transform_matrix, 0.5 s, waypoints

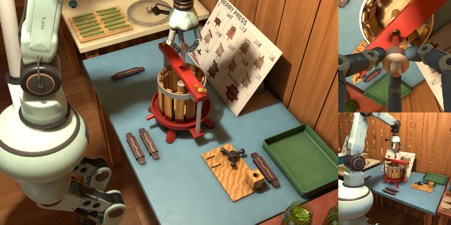R 411 -87 346, 1 -1 -100, 97 25 0, 28, tips 0 -21 146, 20 11 146, -19 11 146. Base. Camera -53 -998 1136, 28 62 -73, 91 -42 -1
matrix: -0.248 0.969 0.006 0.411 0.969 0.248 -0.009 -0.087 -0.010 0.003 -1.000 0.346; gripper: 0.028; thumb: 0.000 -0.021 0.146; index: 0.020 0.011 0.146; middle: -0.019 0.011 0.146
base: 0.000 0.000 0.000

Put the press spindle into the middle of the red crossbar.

matrix: -0.244 0.970 0.006 0.409 0.970 0.244 -0.007 -0.083 -0.008 0.004 -1.000 0.342; gripper: 0.014; thumb: 0.000 -0.007 0.139; index: 0.002 0.001 0.136; middle: -0.001 0.000 0.136
